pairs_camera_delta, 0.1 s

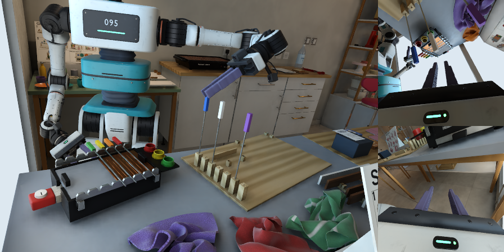R -371 166 967, 79 59 -17, -58 62 -53, 50. L 56 -99 726, -80 60 -11, 28 20 -94, 22. Base. Camera 1241, 11 -92 -38

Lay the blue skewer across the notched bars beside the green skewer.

R: position x=+0 y=+0 z=+0 | L: position x=+36 y=-12 z=+24 rotation rx=+2.3 ry=-8.0 rz=+3.4
